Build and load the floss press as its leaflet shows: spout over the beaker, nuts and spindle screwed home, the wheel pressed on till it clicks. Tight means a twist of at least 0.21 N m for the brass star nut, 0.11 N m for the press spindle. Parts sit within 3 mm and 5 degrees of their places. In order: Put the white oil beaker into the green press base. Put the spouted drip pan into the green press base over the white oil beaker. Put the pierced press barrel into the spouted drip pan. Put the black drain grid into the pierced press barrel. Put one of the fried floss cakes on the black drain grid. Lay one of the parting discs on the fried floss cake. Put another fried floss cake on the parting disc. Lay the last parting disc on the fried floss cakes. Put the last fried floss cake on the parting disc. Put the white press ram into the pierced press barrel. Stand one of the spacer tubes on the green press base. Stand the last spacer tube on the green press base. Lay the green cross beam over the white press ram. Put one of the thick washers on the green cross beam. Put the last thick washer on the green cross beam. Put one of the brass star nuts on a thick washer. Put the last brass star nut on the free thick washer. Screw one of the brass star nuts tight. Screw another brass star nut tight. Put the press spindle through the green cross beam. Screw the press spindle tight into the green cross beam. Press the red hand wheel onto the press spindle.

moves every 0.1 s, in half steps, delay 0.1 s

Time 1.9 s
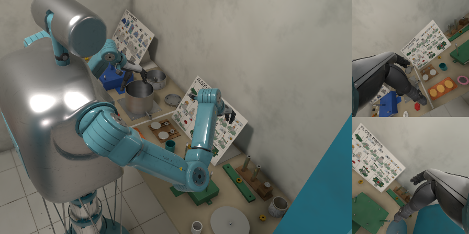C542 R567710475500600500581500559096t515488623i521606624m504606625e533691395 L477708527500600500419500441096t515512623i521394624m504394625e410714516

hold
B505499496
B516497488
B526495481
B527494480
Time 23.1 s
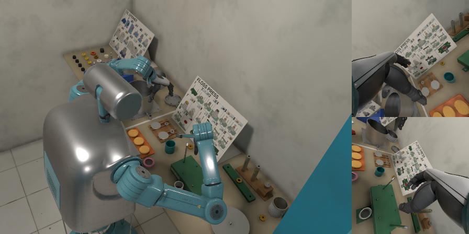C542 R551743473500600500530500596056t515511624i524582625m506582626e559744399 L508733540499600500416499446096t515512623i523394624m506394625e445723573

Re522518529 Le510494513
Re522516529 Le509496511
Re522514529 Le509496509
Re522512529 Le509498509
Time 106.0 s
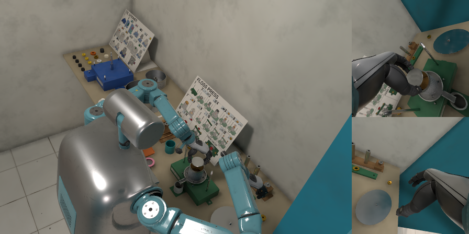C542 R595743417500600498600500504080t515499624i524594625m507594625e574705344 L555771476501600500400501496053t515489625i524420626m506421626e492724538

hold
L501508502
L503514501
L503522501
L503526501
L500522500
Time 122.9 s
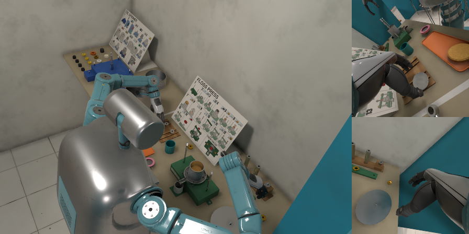C542 R595743417500600498600500504080t515499624i524594625m507594625e574705344 L505798567501600499446502584070t515496625i524411626m506411625e438731554

hold
L498510501
L498522501502500499500
L500534500
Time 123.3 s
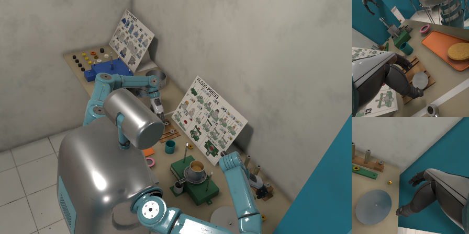C542 R595743417500600498600500504080t515499624i524594625m507594625e574705344 L505800567501600499446501584070t515496625i524411626m506411625e439732554

L500540500
L500534500
L500520500
L500508500
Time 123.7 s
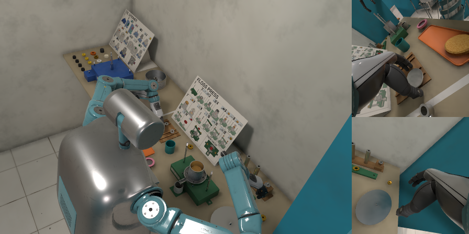C542 R595743417500600498600500504080t515499624i524594625m507594625e574705344 L505807568501600499446501584070t515496625i524411626m506411625e440735554

hold
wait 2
Lt500496500i500504500m500505500
hold
Li500504500m500505500
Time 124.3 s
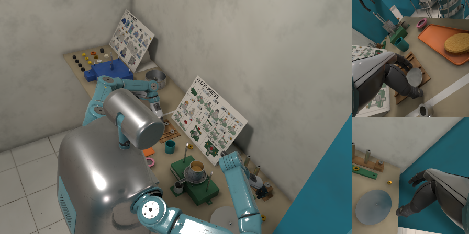C542 R595743417500600498600500504080t515499624i524594625m507594625e574705344 L505807568501600499446501584069t515495625i524411626m506412625e440735553

Lt500497500i500504500m500505500
Lt500497500i500504500m500505500
Lt500497500i500504500m500505500
Lt500496500i500505500m500505500
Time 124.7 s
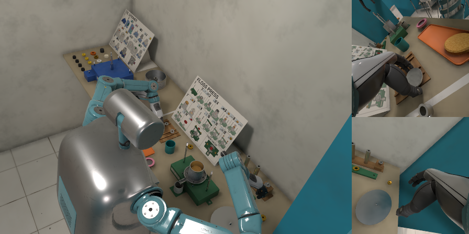C542 R595743417500600498600500504080t515499624i524594625m507594625e574705344 L505807568501600499446501584058t515491625i524417626m506419626e440735553

Lt500496500i500505500m500505500
Lt500501500i500505500m501500500
Lt500498500i500501500m500501500
Lt500495500m500502499
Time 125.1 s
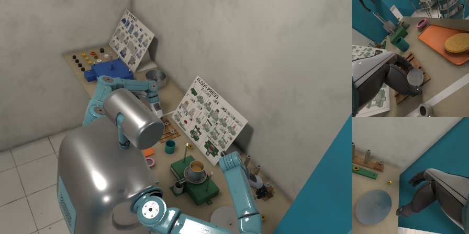C542 R595743417500600498600500504080t515499624i524594625m507594625e574705344 L505807568501600499446501584054t515490625i524421626m506422626e440735553

hold
Lt500494499i499502499m500503499
hold
Lt500495500
hold
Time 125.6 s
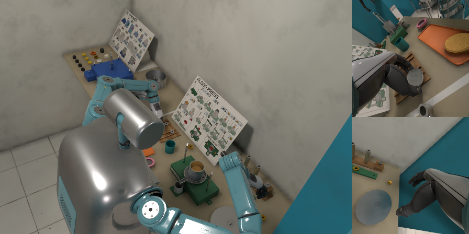C542 R595743417500600498600500504080t515499624i524594625m507594625e574705344 L505807568501600499446501584053t515489624i524421625m506422625e440735553

hold
hold
L500498500
L500486500
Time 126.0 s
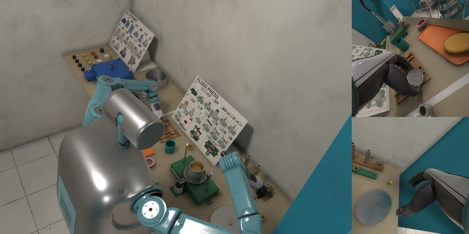C542 R595743417500600498600500504080t515499624i524594625m507594625e574705344 L505807568501600499446501584053t515490625i524421625m506422625e440735553

L499472498
L502450495500494500500
L506428489500488500500
L515414476500482500500e465462500
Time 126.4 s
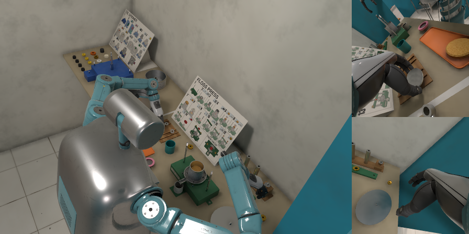C542 R595743417500600498600500504080t515499624i524594625m507594625e574705344 L505802567501600499445501583053t515490625i524421625m506422625e438733554

L523410459500478500500e467462500
L530414445498478501500e471466498
L537420435498478501500e481478497
L542430428498476501500e488480499
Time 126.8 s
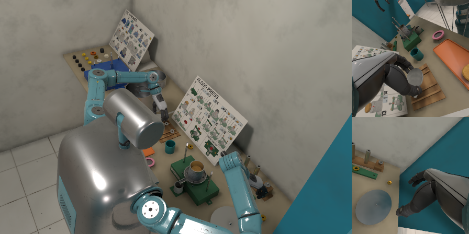C542 R595743417500600498600500504080t515499624i524594625m507594625e574705344 L510783559501600500433500574053t515490625i524421625m506422625e431725554

L544436423499476498500e496484500
L544444418499478498500e510488502
L547448415497478499500e521486504
L548452412498476501500
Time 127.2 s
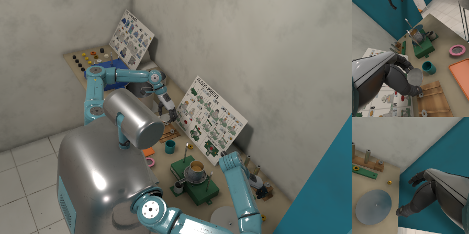C542 R595743417500600498600500504080t515499624i524594625m507594625e574705344 L519769543501600501422500562053t515490625i524421625m506422625e431722554

L550456412498476501500
L552462411499476498500
L552466411499476498500
L551470409497476499500e574476499
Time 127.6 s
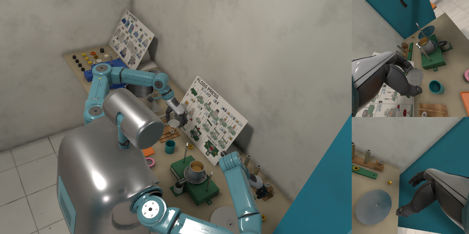C542 R595743417500600498600500504080t515499624i524594625m507594625e574704344 L529760524501600500412500548053t515490625i524421625m506422625e440719555

L552474406498476501500e583470495
L554482405500476500500
L554488405499476498500
L551498404499478498500
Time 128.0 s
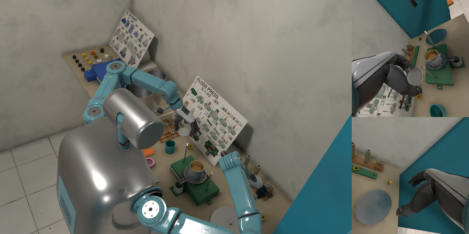C542 R595743417500600498600500504080t515499624i524594625m507594625e574705344 L540755504500600501405500532053t515490625i524421625m506422625e458713553

L552510406500478500500
L550532412498476501500e604498453
L544550423497476499500e589508453
L529562447499476498500
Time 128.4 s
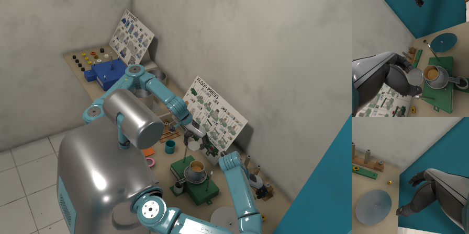C542 R595743417500600498600500504080t515499624i524594625m507594625e574705344 L550756487500600501402500518053t515490625i524421625m506422625e480711545

L515564471499478498500
L506550489499480498500
L503530497500484500500
L499514498500492500500
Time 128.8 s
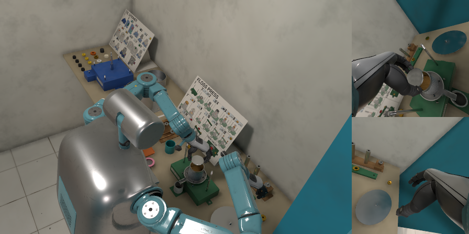C542 R595743417500600498600500504080t515499624i524594625m507594625e574705344 L555769476501600500400501499053t515490625i524421625m506422625e491717539

L500504500
hold
hold
hold
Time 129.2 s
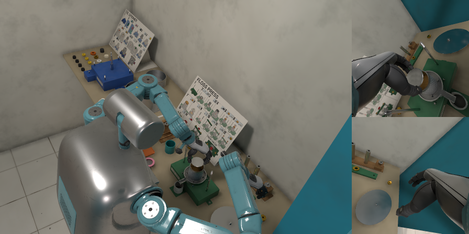C542 R595743417500600498600500504080t515499624i524594625m507594625e574705344 L555771476501600500400501496053t515490625i524421625m506422625e492718538

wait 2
L503506501
L505512502
L503520503
L503524501
L500522500
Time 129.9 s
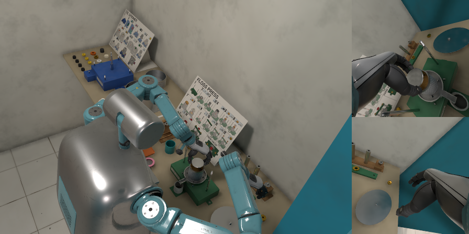C542 R595743417500600498600500504080t515499624i524594625m507594625e574705344 L556773477501600500400501496053t515490625i524421625m506422625e492719538

L500514500
L500506500
hold
hold
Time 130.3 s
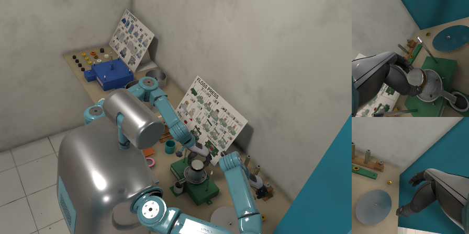C542 R595743417500600498600500504080t515499624i524594625m507594625e574705344 L556777477501600500400501496053t515490625i524421625m506422625e492721538

Lt500496500m500502500
Lt500499500i500501500m500501500
Lt500501500i500499500m500499500
Lt500501500i500498500m500499500
Lt500502500i500498500m500498500
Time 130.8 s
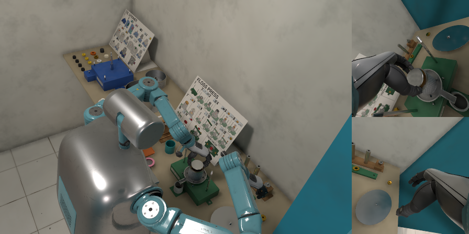C542 R595743417500600498600500504080t515499624i524594625m507594625e574705344 L556777477501600500400501496054t515491625i524421625m506422625e492722538

Lt500503500i500497500m500497500
Lt500506500i500493500m500491500
Li500492500m500491500
Lt500502500
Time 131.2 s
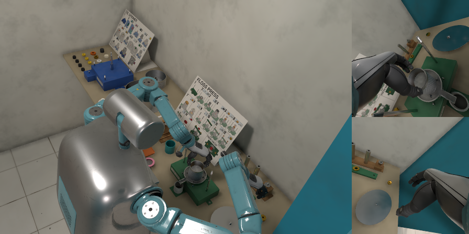C542 R595743417500600498600500504080t515499624i524594625m507594625e574705344 L556777477501600500400501496062t515494625i524417625m506417625e492721538

hold
L500498500
L498486501500508500500
L490472502500516500500
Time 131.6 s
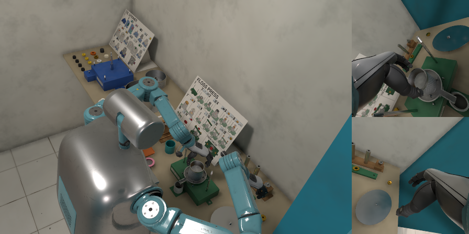C542 R595743417500600498600500504080t515499624i524594625m507594625e574705344 L556776477501600500400501496070t515496625i524411625m506411625e492721538

L466464511500524500500
L438468519500528500500e438472541
L416482532500530500500
L402500540501532502500
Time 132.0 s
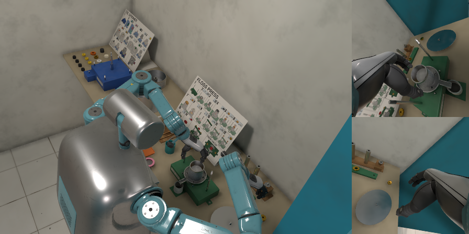C542 R595743417500600498600500504080t515499624i524594625m507594625e574705344 L547769480501600500401501515070t515496625i524411625m506411625e484717544

L399514548501532502500
L399522552499532503500
L403526557499532503500
L406530560501532502500
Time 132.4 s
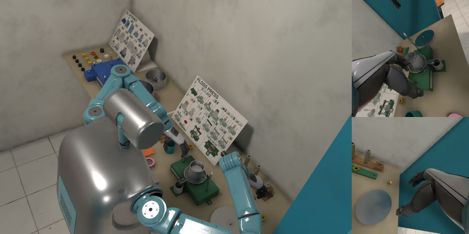C542 R595743417500600498600500504080t515499624i524594625m507594625e574705344 L528772489501600500406501534070t515496625i524411625m506411625e459718554

L411532565501532502500
L414534567499530503500
L416536571499530503500
L420536576500532500500
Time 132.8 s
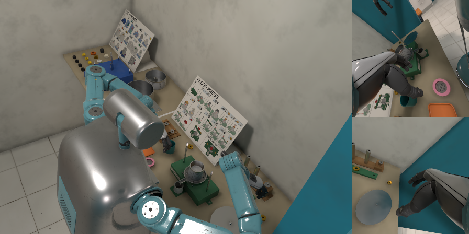C542 R595743417500600498600500504080t515499624i524594625m507594625e574705344 L507779504501600500418501557070t515496625i524411625m506411625e429721553

L424538579501532502500
L427538581501532502500
L431538584501532502500
L434538587501532502500
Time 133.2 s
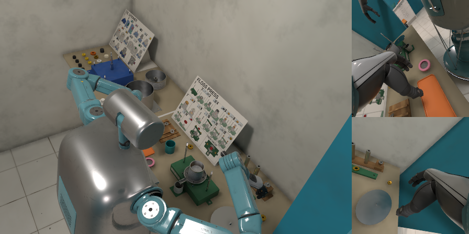C542 R595743417500600498600500504080t515499624i524594625m507594625e574705344 L491787521501600500433501575070t515496625i524411625m506411625e409722547

L438540592501532502500
L443538592501532502500
L454534582502532504500
L464528571502532504500
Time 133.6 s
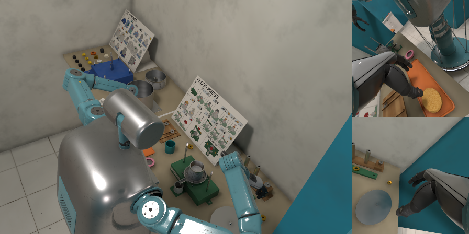C542 R595743417500600498600500504080t515499624i524594625m507594625e574705344 L479794540501600499452501588070t515496625i524411625m506411625e406722545

L477520552501528502500
L487512534503520501500
L494506516503512501500
hold
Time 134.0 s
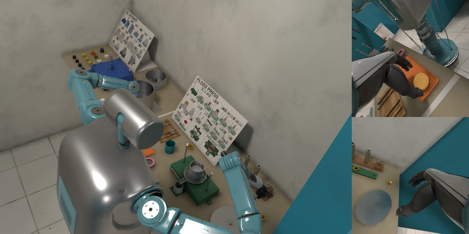C542 R595743417500600498600500504080t515499624i524594625m507594625e574705344 L475798549501600500468501595070t515496625i524411625m506411625e411723547

hold
hold
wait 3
L500510500
L500522500
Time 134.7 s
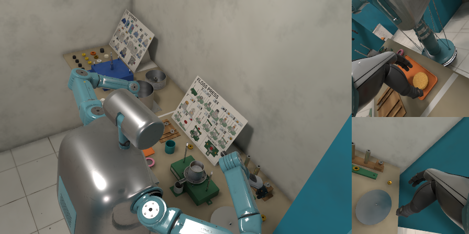C542 R595743417500600498600500504080t515499624i524594625m507594625e574705344 L475798549501600500470500595070t515496625i524411625m506411625e411723547

L500534500499500503500
L500540500
L499532498
L500518500
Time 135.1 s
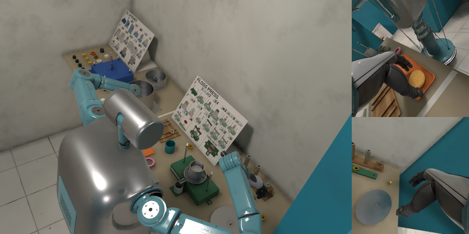C542 R595743417500600498600500504080t515499624i524594625m507594625e574705344 L475803549500600500470500595070t515496625i524411625m506411625e414725549

L500508500
hold
hold
hold
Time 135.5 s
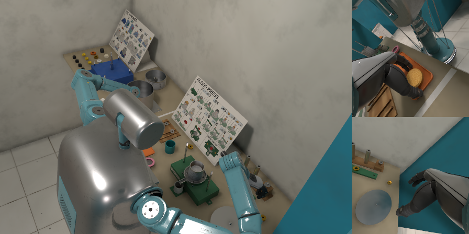C542 R595743417500600498600500504080t515499624i524594625m507594625e574705344 L475807549499600500470500595070t515496625i524411625m506411625e415725549

Lt500497500i500506501m500505500
hold
Lt500497500i500506500m500505500
Lt500497500i500504500m500505500
Lt500497500i500504500m500505500
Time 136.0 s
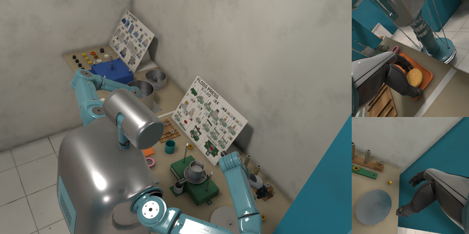C542 R595743417500600498600500504080t515499624i524594625m507594625e574705344 L475807549499600500470500595061t515493625i524417626m506416625e415725549

Lt500497500i500505500m500505500
Lt500497500i500505500m500505500
Lt500496500i500505500m500505500
Lt500501500i500501500m500502500
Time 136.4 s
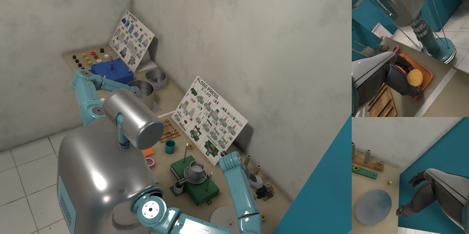C542 R595743417500600498600500504080t515499624i524594625m507594625e574705344 L475807549499600500470500595054t515491625i524422626m506422626e415725549

Lt500496499i500501499m500501499
Lt501492499i500503499m500503499
Lt501488499i500505499m500504498
L500492500m500505499
L500480500t500489500i499507500m500506499
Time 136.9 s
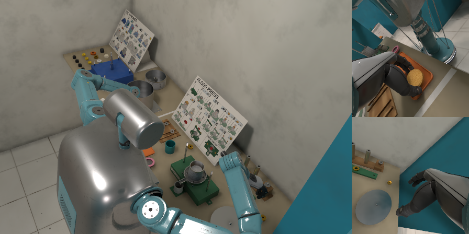C542 R595743417500600498600500504080t515499624i524594625m507594625e574705344 L475807549499600500470500595052t515490624i524423625m506423625e415725549

L502460499500496500500
L505436496500490500500m500506499
L516418486500482500500
L530408473500476500500
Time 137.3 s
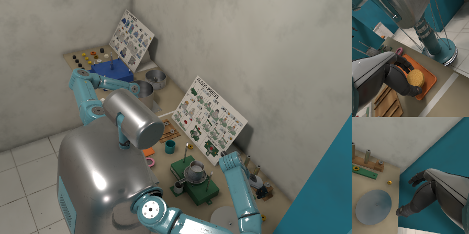C542 R595743417500600498600500504080t515499624i524594625m507594625e574705344 L475799549500600500466500594051t515490625i524424626m506424625e411723547

L544408461500472500500
L555416451500470500500
L563424445498470501500
L568432441497472499500t501488499
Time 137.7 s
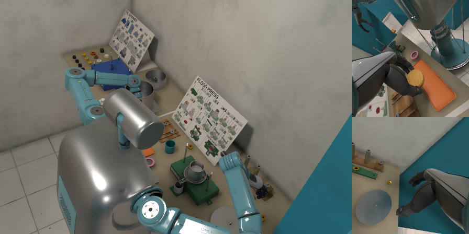C542 R595743417500600498600500504080t515499624i524594625m507594625e574705344 L483780541499600501449499586051t515490625i524424626m506424625e407721545

L572440437499472498500
L573446434499470498500
L576450430497470499500
L578454430498470501500e567488527
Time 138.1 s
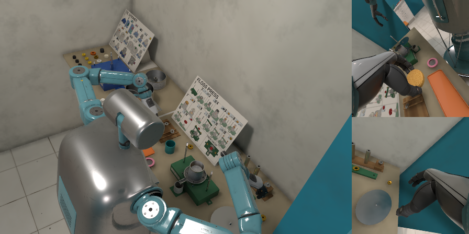C542 R595743417500600498600500504080t515499624i524594625m507594625e574705344 L499766528500600501432499573051t515490625i524424626m506424625e414720549

L580460429500470500500e580480525
L580464429499470498500e591478520
L582468428497472499500e600474516
L583472427497472499500
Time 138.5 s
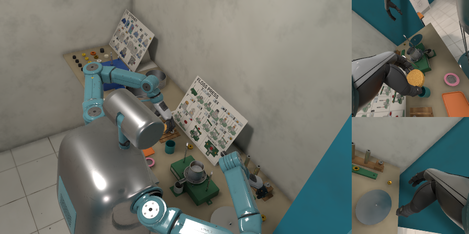C542 R595743417500600498600500504080t515499624i524594625m507594625e574705344 L515758513499600501418499557051t515490625i524424626m506424625e431717554

L583478427499470498500
L583484425499470498500
L584492424499470498500
L585502426500470500500e626474463
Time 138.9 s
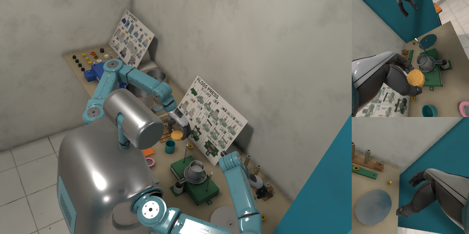C542 R595743417500600498600500504080t515499624i524594625m507594625e574705344 L533752497499600500408500538051t515490625i524424626m506424625e456710554

L584520429500470500500e618482455
L578540434499470498500
L561558446499470498500
L538568467499470498500
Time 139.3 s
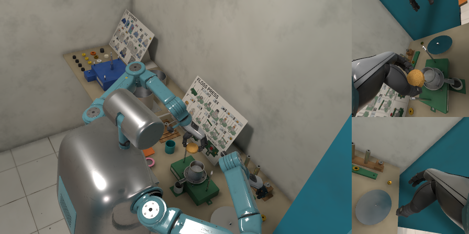C542 R595743417500600498600500504080t515499624i524594625m507594625e574705344 L548755483499600500402499520051t515490625i524424626m506424625e481707544

L519560485500472500500
L507544497500476500500
L502524499501484497500
hold
